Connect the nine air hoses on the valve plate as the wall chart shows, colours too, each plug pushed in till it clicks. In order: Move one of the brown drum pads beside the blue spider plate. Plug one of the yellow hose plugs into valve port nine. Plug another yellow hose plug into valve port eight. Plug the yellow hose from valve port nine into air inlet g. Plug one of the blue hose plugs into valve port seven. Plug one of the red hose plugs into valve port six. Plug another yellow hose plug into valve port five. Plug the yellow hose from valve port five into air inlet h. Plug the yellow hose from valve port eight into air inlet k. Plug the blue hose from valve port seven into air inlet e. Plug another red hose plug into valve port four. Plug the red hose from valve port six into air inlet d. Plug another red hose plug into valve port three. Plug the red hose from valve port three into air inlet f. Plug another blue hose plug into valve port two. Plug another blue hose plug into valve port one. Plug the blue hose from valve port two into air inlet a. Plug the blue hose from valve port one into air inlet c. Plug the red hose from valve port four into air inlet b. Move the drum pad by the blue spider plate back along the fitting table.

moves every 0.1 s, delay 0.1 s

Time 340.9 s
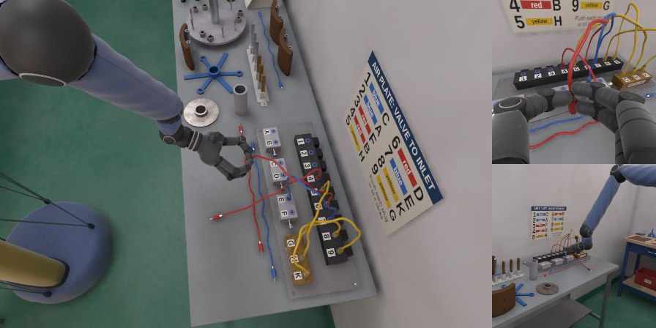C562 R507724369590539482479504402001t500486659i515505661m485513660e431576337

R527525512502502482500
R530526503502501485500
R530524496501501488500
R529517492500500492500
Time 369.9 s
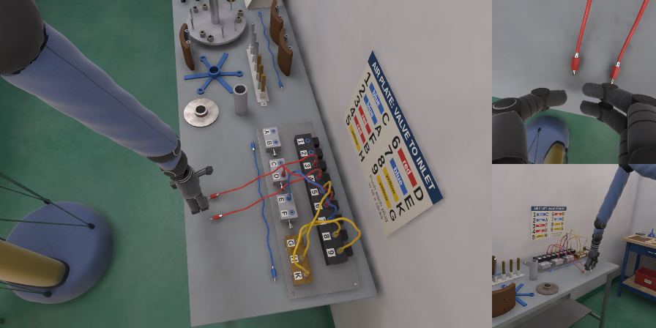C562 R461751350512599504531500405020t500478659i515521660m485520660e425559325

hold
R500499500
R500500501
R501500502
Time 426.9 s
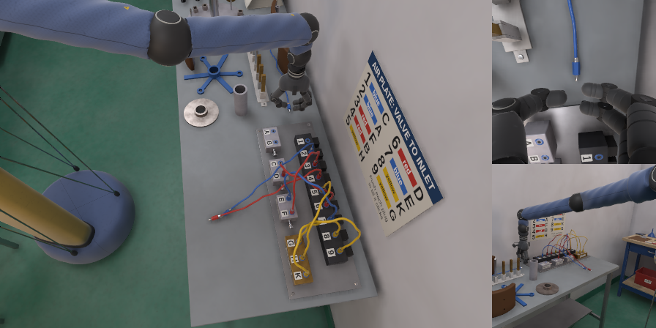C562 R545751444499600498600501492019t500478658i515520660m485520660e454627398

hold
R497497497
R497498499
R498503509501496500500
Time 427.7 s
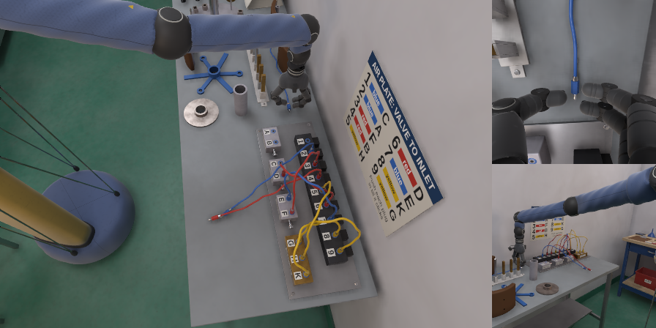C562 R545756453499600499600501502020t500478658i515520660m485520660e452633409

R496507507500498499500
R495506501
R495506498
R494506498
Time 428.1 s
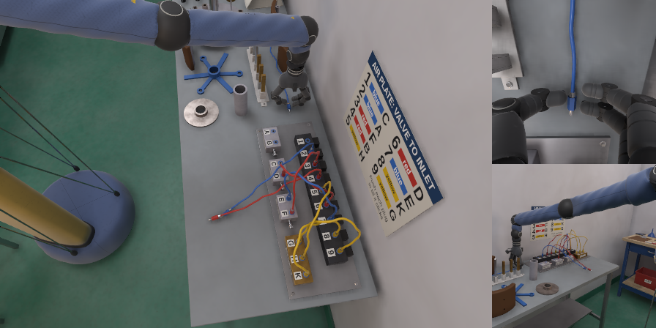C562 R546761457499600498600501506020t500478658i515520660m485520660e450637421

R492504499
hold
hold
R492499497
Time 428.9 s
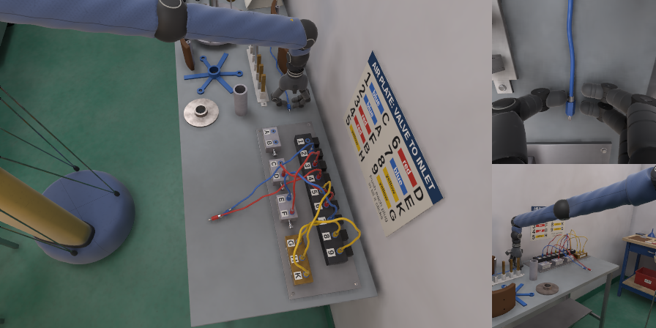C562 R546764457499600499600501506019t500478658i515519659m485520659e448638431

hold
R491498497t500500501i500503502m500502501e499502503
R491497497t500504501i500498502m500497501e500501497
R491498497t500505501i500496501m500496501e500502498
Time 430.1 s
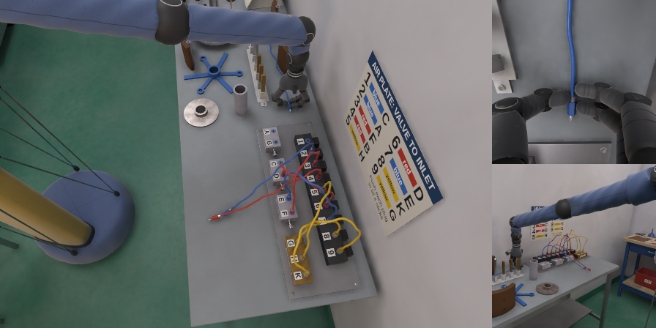C562 R546764457499600498600501506007t500482658i515509659m485515659e449637427

Re495506511
Ri500496501
hold
R491496497i500496501
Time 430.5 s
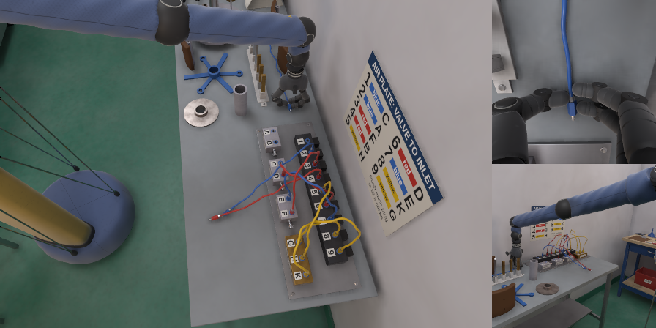C562 R546763457499600499600501506007t500482658i515506659m485515659e449637427

R491493497t500503500i500500501m500499500
R492489497t500505499i500499499m500498499
R493484497m500497499
R493479497t500504499i500498498
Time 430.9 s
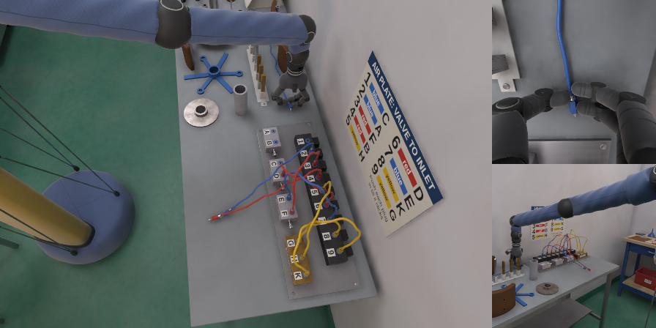C562 R546761457499600498600501506004t500484658i515506660m485515659e450636422

R493478497i500497498m500497499
R495486497t500504498m500497499
Rt500504498i500496498m500496499
R495498499t500505498i500495498
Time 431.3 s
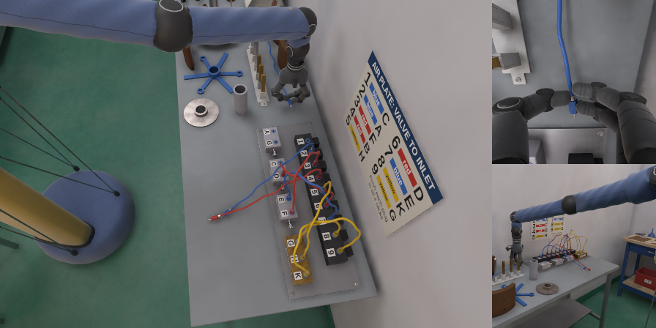C562 R545755457500600498600501506003t500484658i515506660m485514659e453631413

Ri500495497m500495498
R496497497t500506497i500494497
Rt500507497m500494498
Rt500507496i500493496
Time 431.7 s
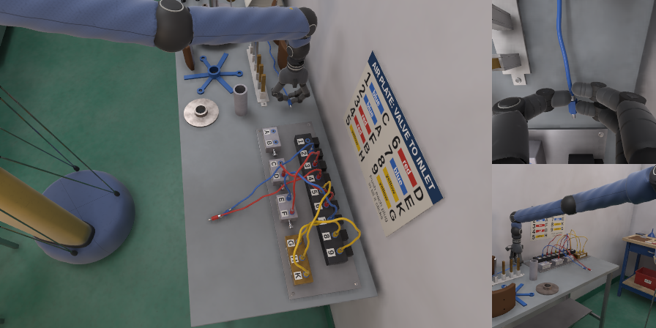C562 R545755457499600498600501506002t500485658i515506660m485514660e453631414

Rt500508496m500494497
R496489496499500498500i500492496m500493497
R496475493498499496500t500509495
R496463490497498494500i500492495m500492496
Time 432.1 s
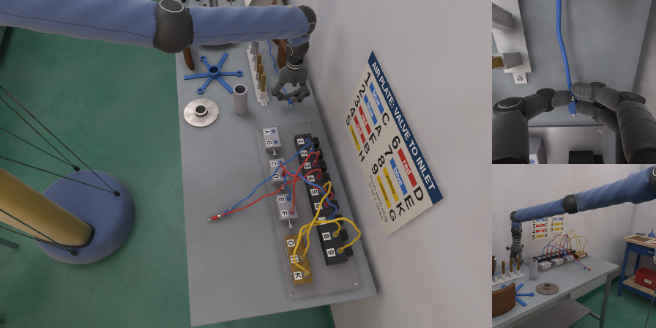C562 R545752456501600497600499506002t500485659i515505661m485513660e453630411

R495458489496498493500t500510495i500492495
R495456490496497493500
R497454489496497493500
R498453487495497492500i500491495
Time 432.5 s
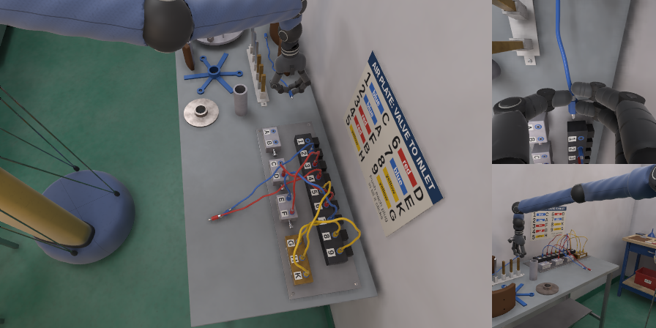C562 R544734452513599491599488511001t500485659i515505661m485513660e456613394

R498451486494496490500
R498450485494495489500
R498449484494495489500
R498449484494496489500
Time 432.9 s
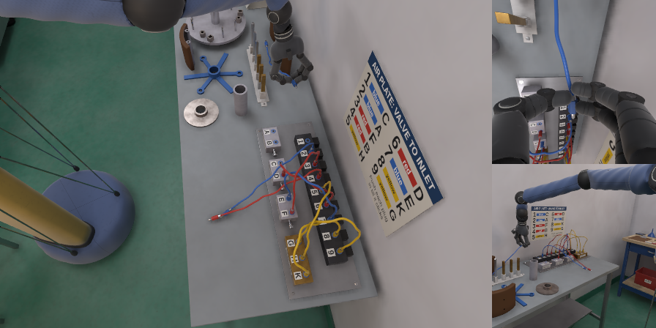C562 R545714447529594483595474519001t500485659i515505661m485513660e456591383

R498450483493496489500
R499450483493495489500
R499451483493495490500
R499452482494496492500e493474489
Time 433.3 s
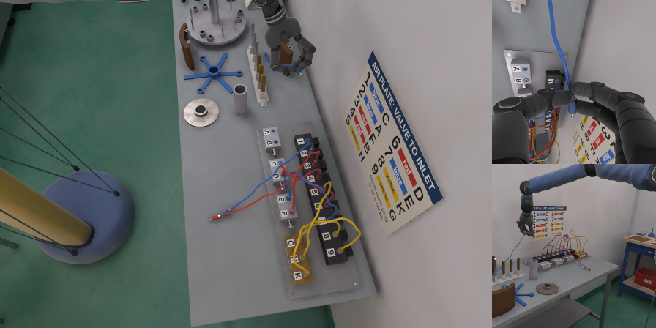C562 R545692439546586477587461529001t500485659i515505661m485513660e454571376

R500451481494497493500
R500450480494497493500
R500451480494497495500
R500451479494497497500
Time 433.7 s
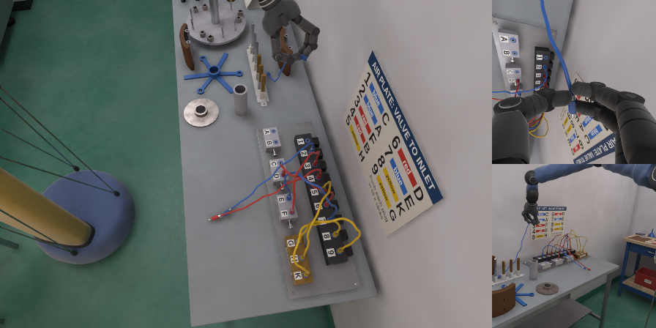C562 R546668430557577472580454538001t500486659i515505661m485513660e447552369

R500451479495498498500
R499451479495497499500
R496452478493496500500
R490453479492493501500
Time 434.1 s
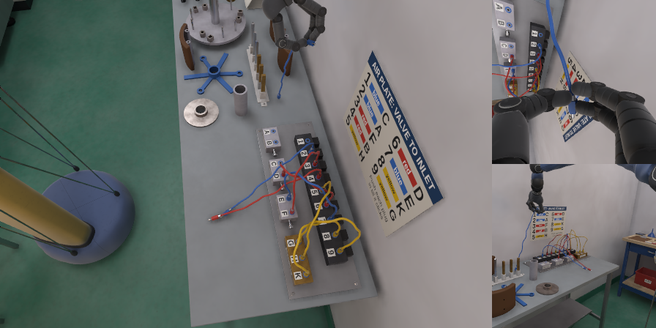C562 R546650422560574469577456545001t500486659i515505662m485513660e442542365

R483455482491489502500
R476460482488486504500
R469470483486484506500
R467481485485483508500
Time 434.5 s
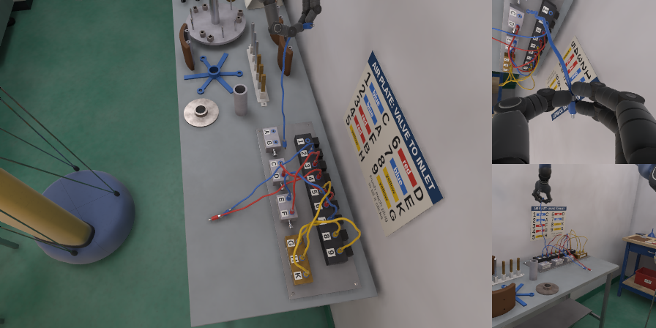C562 R536631413563571469567471568001t500486659i515505662m485513660e429522356

R467489484484484509500
R468496482483485511500
R469500481483487512500
R469502481483487512500
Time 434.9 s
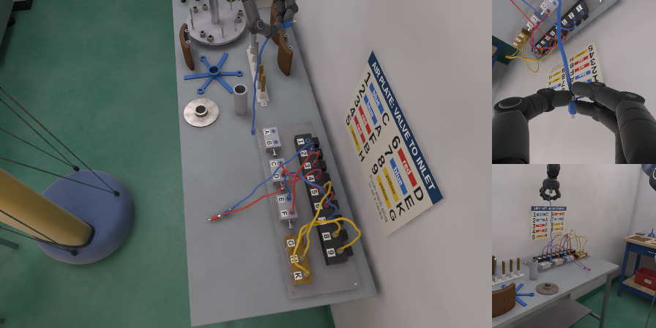C562 R523628407561572466552495585001t500486659i515505662m485513660e423515354

R469504483483486511500
R468505486483485510500
R468507489483485510500
R468510493483484509500
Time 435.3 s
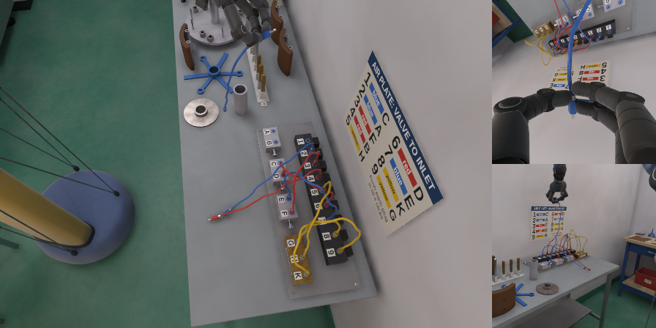C562 R510631400558571461531525592001t500486659i515505662m485513660e418508355

R468513498484483507500
R469514502486481505500
R471516506487480505500
R478513506490485504500
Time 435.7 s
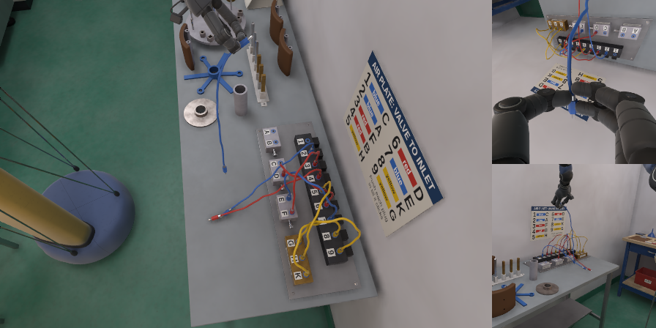C562 R497637400563568461502548588001t500486659i515505662m485513660e417504358

R489505503496493502500
R497500500
hold
hold
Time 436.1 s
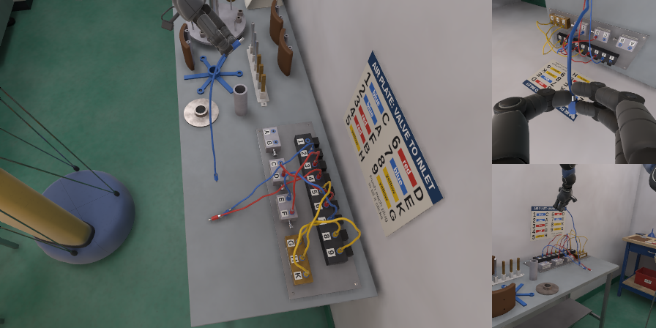C562 R493640402565567464491554584001t500486659i515505662m485513660e417505360

hold
R498498500
R499499501
hold
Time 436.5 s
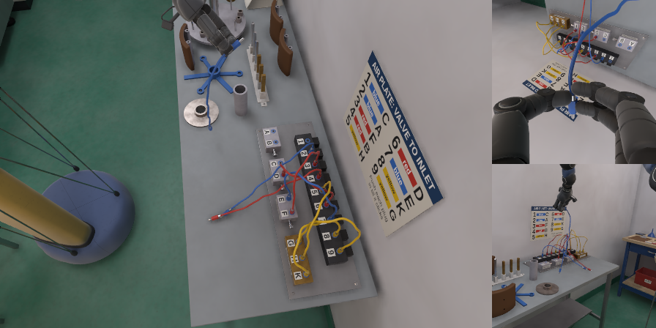C562 R493640402565567464492554584001t500486659i515505662m485513660e417505360

hold
hold
hold
hold
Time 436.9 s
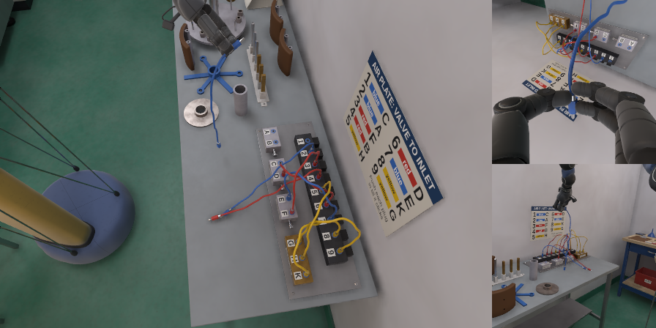C562 R494640402564567464492554584001t500486659i515505662m485513660e418505360

hold
hold
hold
hold
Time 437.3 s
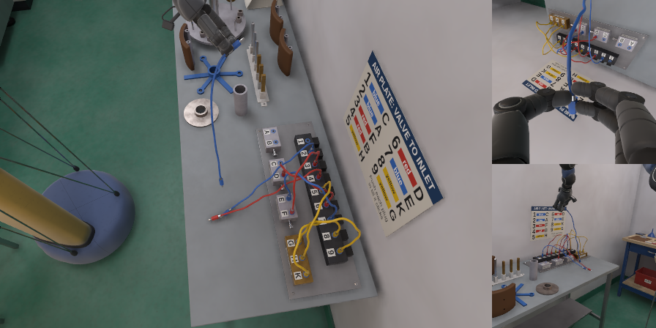C562 R494640402565567464492554584001t500486659i515505662m485513660e418505360

hold
hold
hold
hold
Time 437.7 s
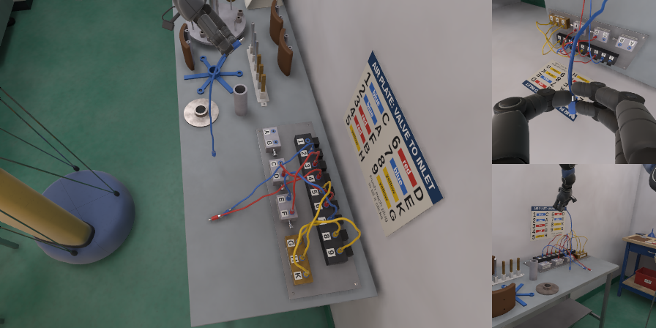C562 R494640402565567464492554584001t500486659i515505662m485513660e418505360

hold
hold
hold
hold
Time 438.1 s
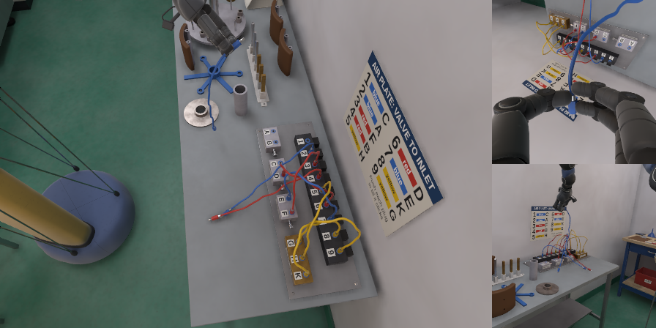C562 R494640402565567464492554584001t500486659i515505662m485513660e418505360

hold
hold
hold
hold
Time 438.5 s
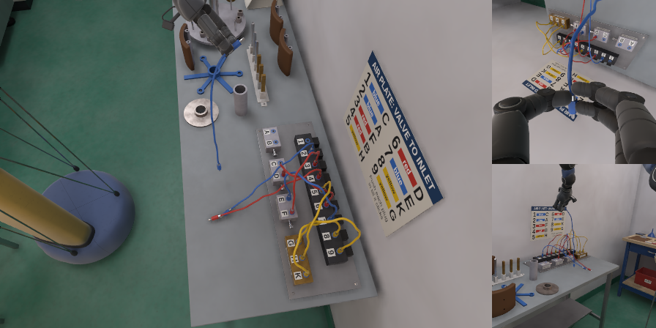C562 R494640402565567464492554584001t500486659i515505662m485513660e418505360

hold
hold
hold
hold
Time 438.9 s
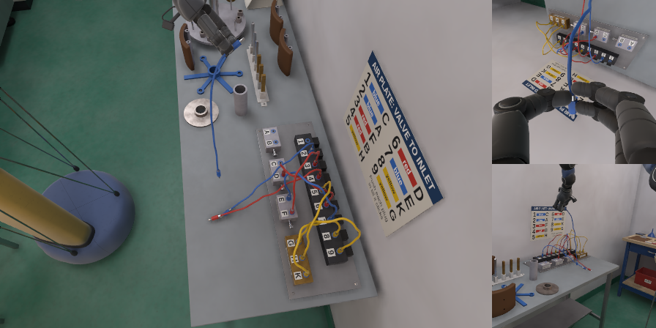C562 R494640402565567464492554584001t500486659i515505662m485513660e418505360

hold
hold
hold
hold
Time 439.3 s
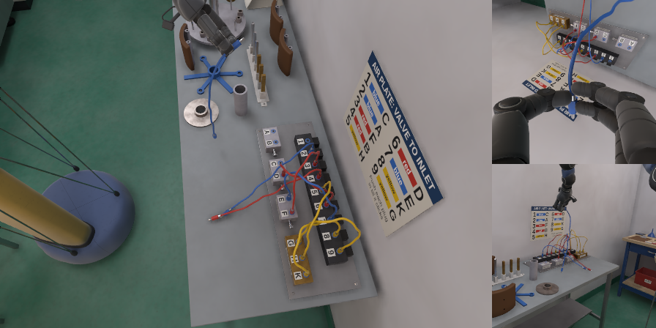C562 R494640402565567464492554584001t500486659i515505662m485513660e418505360

hold
hold
hold
hold
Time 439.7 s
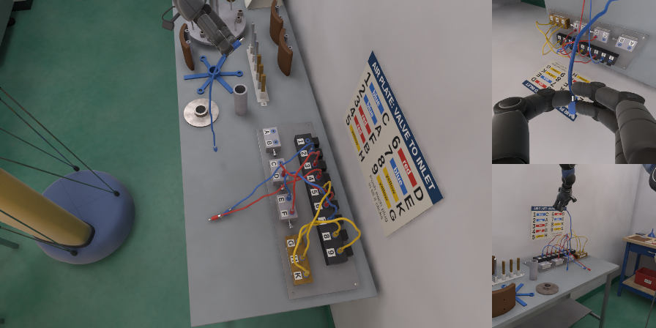C562 R494640402565567464492554584001t500486659i515505662m485513660e418505360

hold
hold
hold
hold
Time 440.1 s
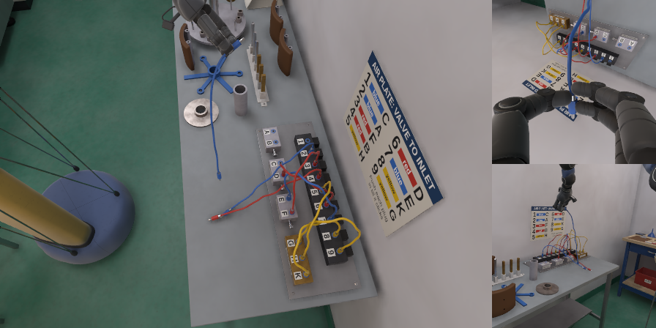C562 R494640402565567464492554584001t500486659i515505662m485513660e418505360

hold
hold
hold
hold
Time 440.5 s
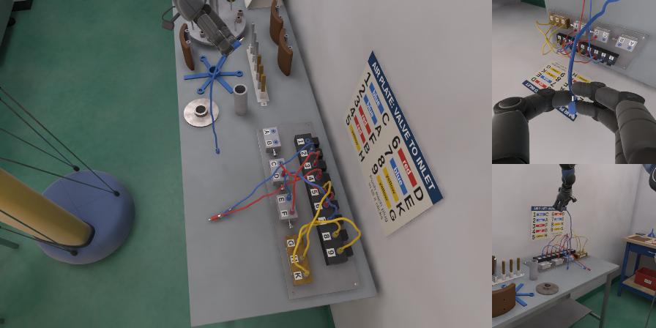C562 R494640402565567464492554584001t500486659i515505662m485513660e418505360

hold
hold
hold
hold
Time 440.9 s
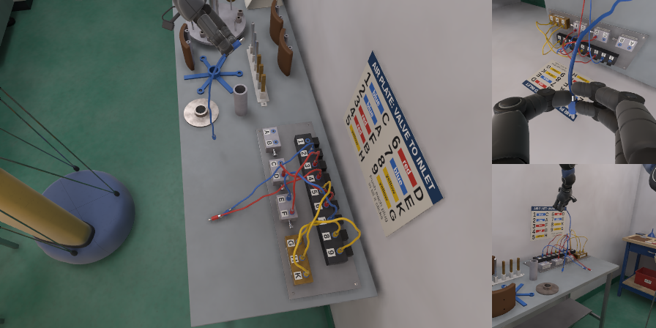C562 R494640402565567464492554584001t500486659i515505662m485513660e418505360

hold
hold
hold
hold
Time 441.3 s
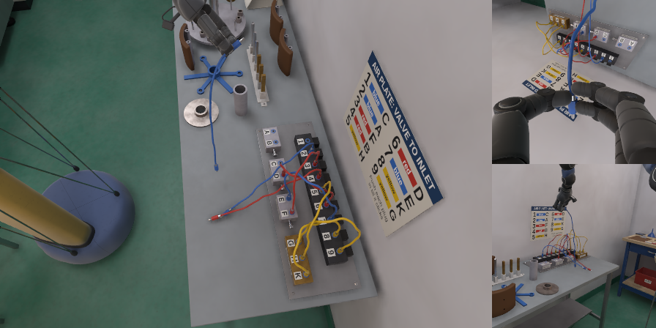C562 R494640402565567464492554584001t500486659i515505662m485513660e418505360

hold
hold
hold
hold
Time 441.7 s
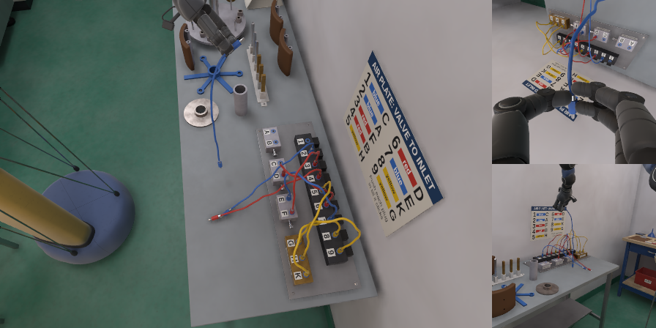C562 R494640402565567464492554584001t500486659i515505662m485513660e418505360

hold
hold
hold
hold
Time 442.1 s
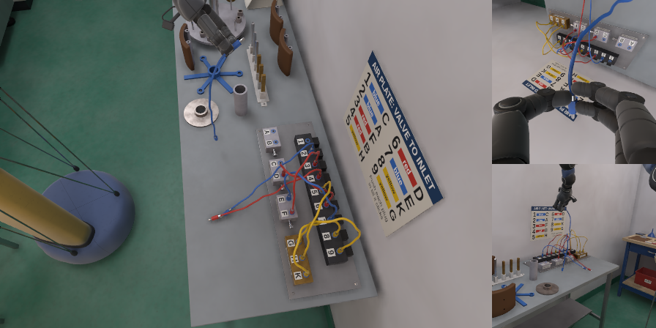C562 R494640402565567464492554584001t500486659i515505662m485513660e418505360

hold
hold
hold
hold
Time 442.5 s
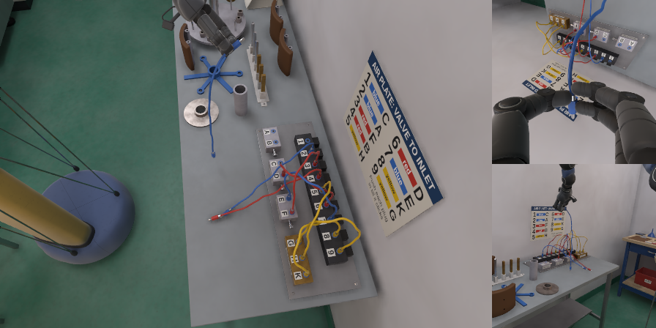C562 R494640402565567464492554584001t500486659i515505662m485513660e418505360

hold
hold
hold
hold
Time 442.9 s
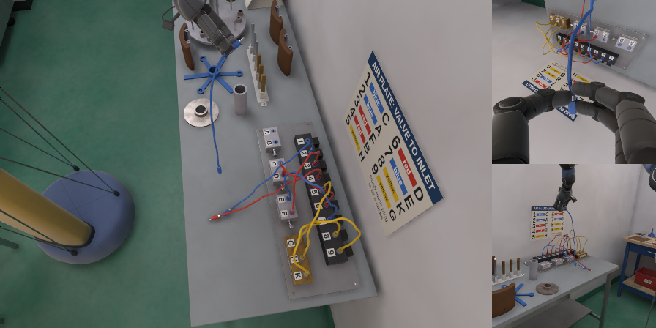C562 R494640402565567464492554584001t500486659i515505662m485513660e418505360

hold
hold
hold
hold
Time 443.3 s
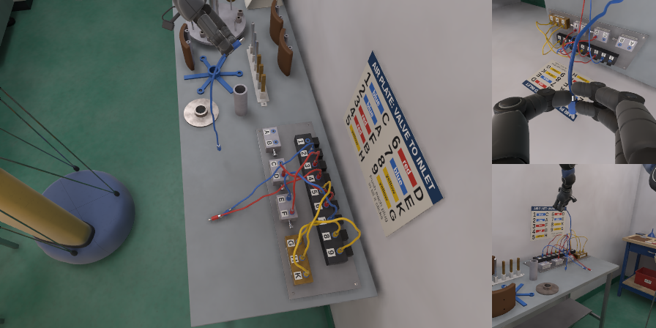C562 R494640402565567464492554584001t500486659i515505662m485513660e418505360

hold
hold
hold
hold
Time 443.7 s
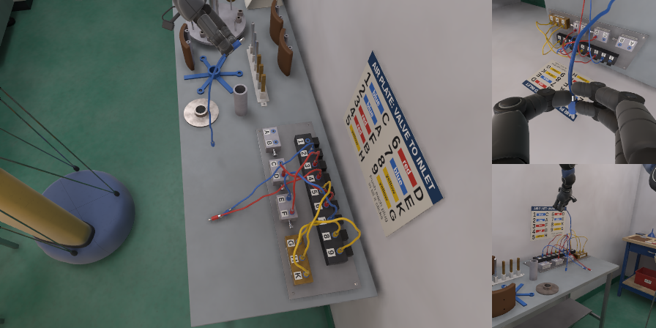C562 R494640402565567464492554584001t500486659i515505662m485513660e418505360

hold
hold
hold
hold
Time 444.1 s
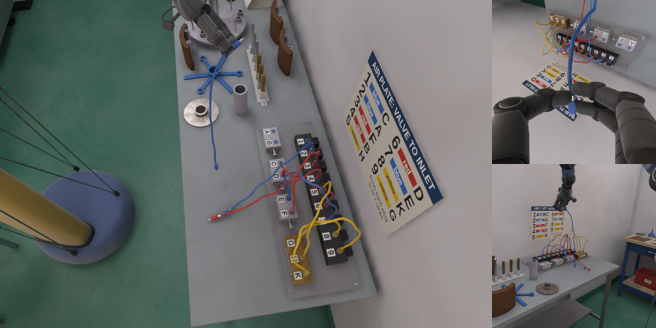C562 R494640402565567464492554584001t500486659i515505662m485513660e418505360

hold
hold
hold
hold
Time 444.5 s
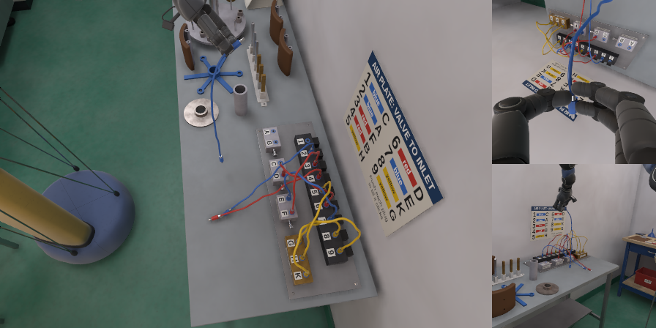C562 R494640402565567464492554584001t500486659i515505662m485513660e418505360

hold
hold
hold
hold
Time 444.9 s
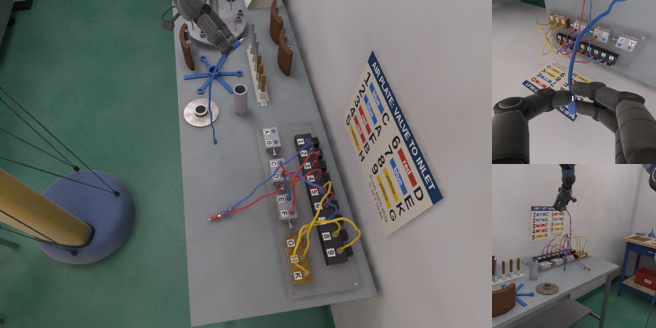C562 R494640402565567464492554584001t500486659i515505662m485513660e418505360

hold
hold
hold
hold
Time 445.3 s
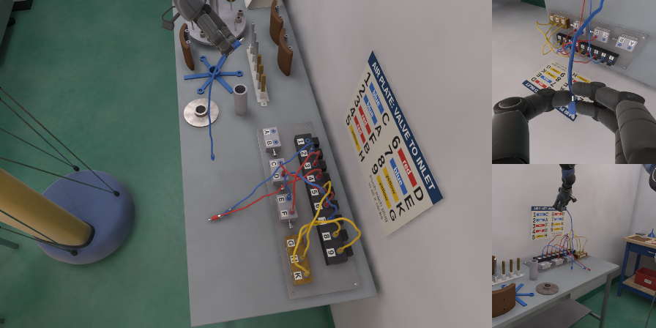C562 R494640402565567464492554584001t500486659i515505662m485513660e418505360

hold
hold
hold
hold
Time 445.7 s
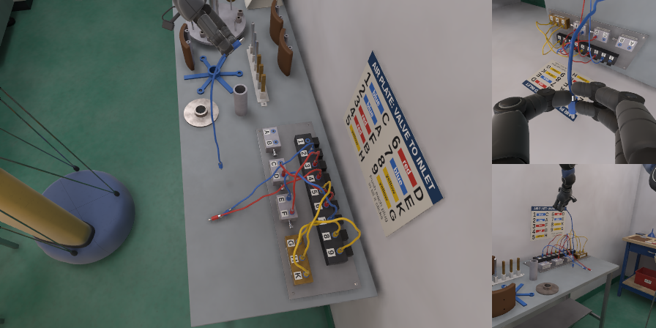C562 R494640402565567464492554584001t500486659i515505662m485513660e418505360

hold
hold
hold
hold
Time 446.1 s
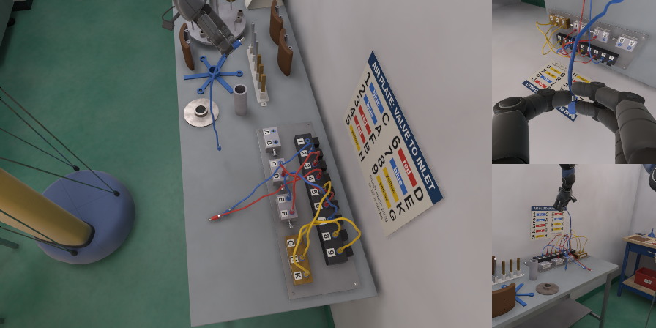C562 R494640402565567464492554584001t500486659i515505662m485513660e418505360

hold
hold
hold
hold
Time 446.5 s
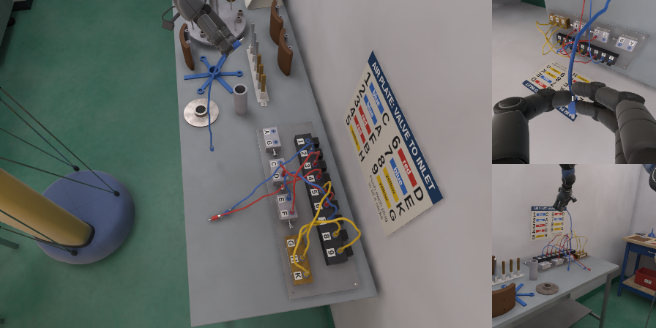C562 R494640402565567464492554584001t500486659i515505662m485513660e418505360

hold
hold
hold
hold
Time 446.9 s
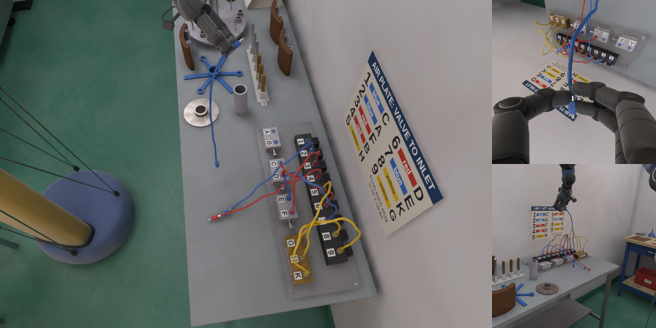C562 R494640402565567464492554584001t500486659i515505662m485513660e418505360

hold
hold
hold
hold
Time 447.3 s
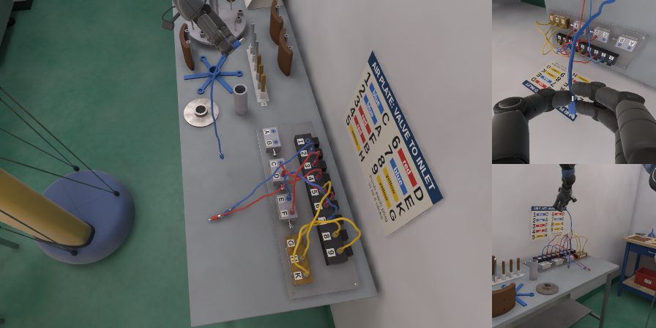C562 R494640402565567464492554584001t500486659i515505662m485513660e418505360

hold
hold
hold
hold
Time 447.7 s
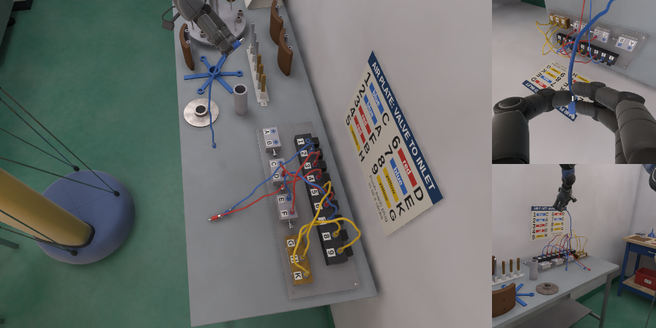C562 R494640402565567464492554584001t500486659i515505662m485513660e418505360

hold
hold
hold
hold
